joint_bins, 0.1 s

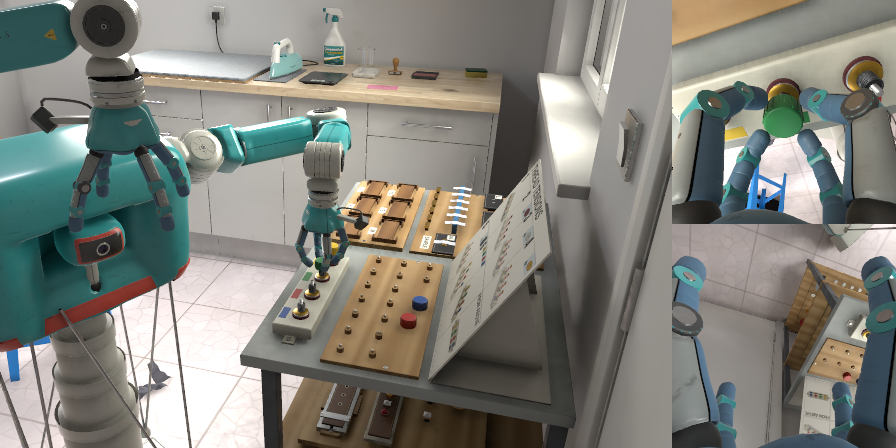R joints 142 42 -101 71 139 -99 -36, 438 -88 1156, 0 0 -100, 0 100 0, 126, tips 0 -73 123, 72 0 123, 0 72 123, -72 0 123. L joints 46 89 -31 131 -82 94 20, 341 359 868, -1 -1 -100, 83 -56 -1, 36, tips 0 25 124, 25 0 123, 0 -25 123, -25 0 124. Torso joints 318. Base. Camera 1072 -431 1450, -60 68 -42, 75 67 2

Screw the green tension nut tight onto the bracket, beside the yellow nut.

128 128 128 128 128 128 128 255 128 128 128 128 128 128 128 128 128 128 128 128 128 129 127 128 128 126 169 73 128 128 128 128 128 128 128 128 128 128 128 128 128 128 128 128
